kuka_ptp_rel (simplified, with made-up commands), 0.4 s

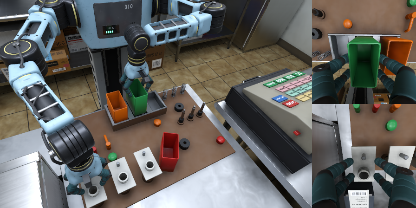R joints 89 30 -88 46 88 -90 -73, 625 -287 130, 0 0 -100, 1 100 0, 41, tips 19 -28 131, 19 29 131, -19 29 131, -19 -29 131. L joints 99 14 -93 106 -82 87 1, 364 -31 163, 0 1 -100, -1 -100 -1, 50, tips 19 33 130, 19 -33 131, -19 -33 131, -19 33 131. Torso joints 690. Base. Camera 862 -257 703, -55 36 -75, 46 88 9

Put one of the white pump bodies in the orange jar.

R: PTP_REL {A1 -1.01, A2 -0.24, A3 0.11, A4 -0.45, A5 -0.36, A6 0.88, A7 -0.21}
R: GRIP(7.0)
R: SET_thumb({thumb_x 0.0, thumb_y 14.8, thumb_z -3.9})
R: SET_index({index_x 0.0, index_y -20.0, index_z -6.4})
R: SET_middle({middle_x 0.0, middle_y -20.5, middle_z -6.3})
R: SET_ring({ring_x 0.0, ring_y 21.0, ring_z -6.8})
L: PTP_REL {A1 -1.48, A2 -0.18, A3 -1.64, A4 0.03, A5 -1.88, A6 -1.55, A7 0.12}
L: GRIP(34.5)
